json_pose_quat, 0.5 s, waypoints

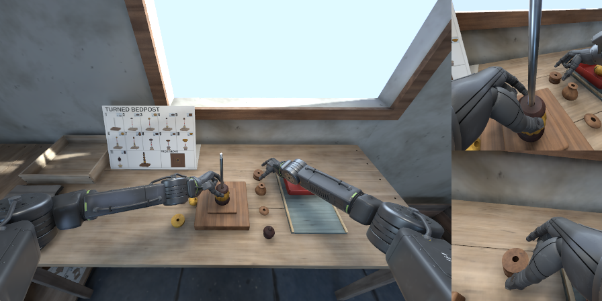R 668 -166 827, 16 55 -82, 96 -29 0, 48, tips 13 -3 105, 13 79 107, 5 36 63, -8 34 55, -18 33 50. L 521 15 901, 1 -65 -76, -100 1 -3, 28, tips 13 -10 105, 12 -65 105, 5 -37 53, -8 -36 47, -18 -35 43. Base. Head 0 42. Camera 137 -1 1433, 74 0 -67, 0 -100 0
{"right": {"position": [0.668, -0.166, 0.827], "rotation": [0.182, -0.764, -0.569, -0.242], "gripper": 0.048, "thumb": [0.013, -0.003, 0.105], "index": [0.013, 0.079, 0.107], "middle": [0.005, 0.036, 0.063], "ring": [-0.008, 0.034, 0.055], "little": [-0.018, 0.033, 0.050]}, "left": {"position": [0.521, 0.015, 0.901], "rotation": [0.236, 0.655, -0.672, 0.253], "gripper": 0.028, "thumb": [0.013, -0.010, 0.105], "index": [0.012, -0.065, 0.105], "middle": [0.005, -0.037, 0.053], "ring": [-0.008, -0.036, 0.047], "little": [-0.018, -0.035, 0.043]}, "base": [0.000, 0.000, 0.000], "head": [0.001, 0.735]}

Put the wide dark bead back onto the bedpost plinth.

{"right": {"position": [0.672, -0.155, 0.807], "rotation": [0.181, -0.765, -0.569, -0.241], "gripper": 0.012, "thumb": [0.013, 0.017, 0.105], "index": [0.013, 0.061, 0.106], "little": [-0.018, 0.033, 0.049]}, "left": {"position": [0.522, 0.016, 0.901], "gripper": 0.044, "thumb": [0.013, 0.002, 0.105], "index": [0.012, -0.079, 0.105], "middle": [0.005, -0.036, 0.058], "ring": [-0.009, -0.036, 0.049], "little": [-0.017, -0.033, 0.045]}, "head": [-0.002, 0.735]}
